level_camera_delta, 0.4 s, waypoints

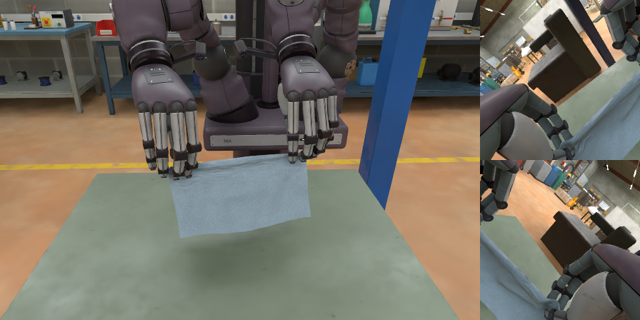R -84 244 435, 5 98 -20, 44 -21 -87, 0, tips 16 32 140, 21 47 141, 4 45 141, -13 43 136, -27 45 121. L 89 244 483, 6 98 -20, -6 21 98, 0, tips 17 -33 139, 22 -47 141, 4 -45 140, -13 -42 136, -28 -45 121. Camera 1290, 0 47 88, 100 0 0

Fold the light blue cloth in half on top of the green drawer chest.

R483546564498499499500t500520494i498488494m501493496r500500500l500501500 L483546563498500499500t500483494i498511495m500505497r500500500l500500500
